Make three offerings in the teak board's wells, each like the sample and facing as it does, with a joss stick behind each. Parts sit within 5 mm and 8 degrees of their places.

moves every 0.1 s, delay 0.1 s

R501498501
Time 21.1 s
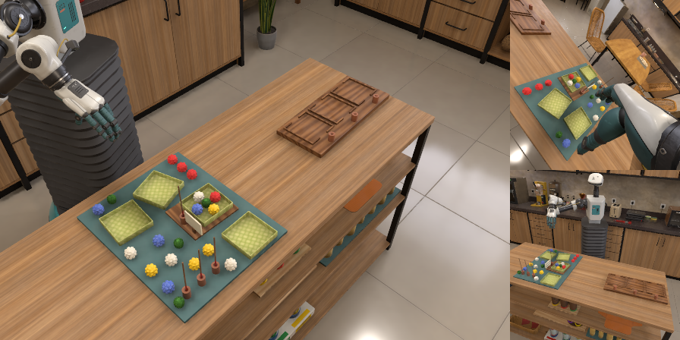C545 R399694491500600500593500464096t515488623i521606624m504606625r487607622l472604602e309689503

R501501501
R501509501e494501498
R501518502e488501497
R501526502e479490495
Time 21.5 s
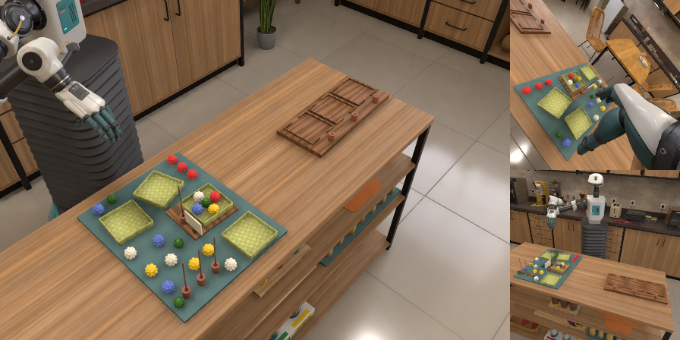C545 R399697491500600500593500464096t515488623i521606624m504606625r487607622l472604602e308689503

R502525501500500501500e479482496
R503526501e490497498
R504522501501500501500e501513498
R504513501
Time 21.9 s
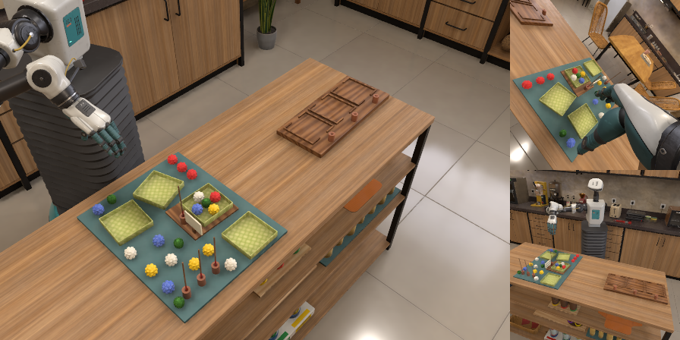C545 R400709491498600501593502464096t515488623i521606624m504606625r487607622l472604602e302687501

hold
hold
hold
hold
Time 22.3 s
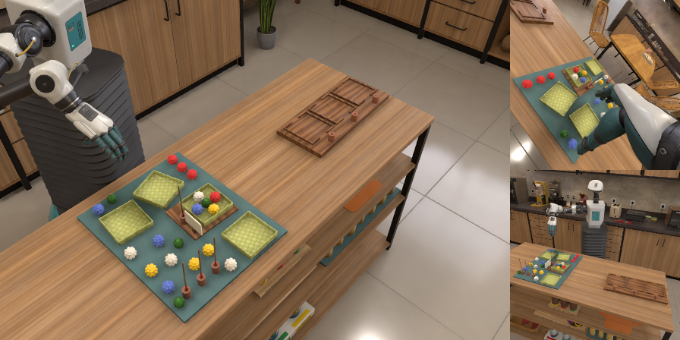C545 R400711491498600501593502464096t515488623i521606624m504606625r487607622l472604602e302690501

hold
R501499501
Ri501500500r500487501l500497502
Ri502500500m501500500r500460494l502476507
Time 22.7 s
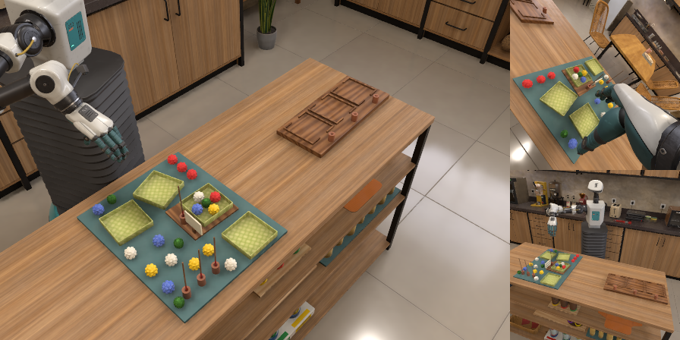C545 R400711491498600501593503464096t515488623i521606624m504606625r487606622l472604602e302690501

Ri502500500m502500500r502440468l506444494
Rm502500500r503451451l507440465
Rr503478455l504464454
Rl501493468
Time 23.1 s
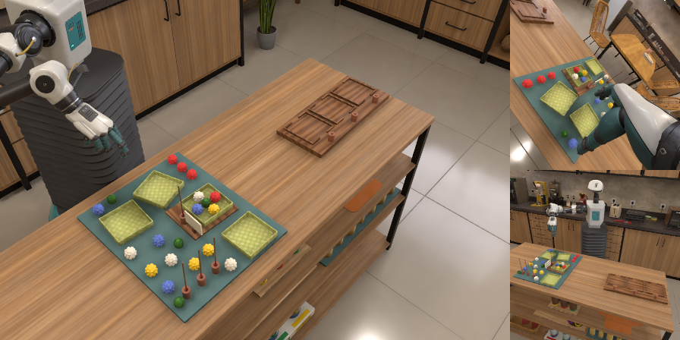C545 R400711491498600501593503464096t515488623i523606624m506606625r490541582l479540583e302690501

Rr500500492l500501487
Rr500500497l501501495
R501499501
R502503498499502500500e503509500
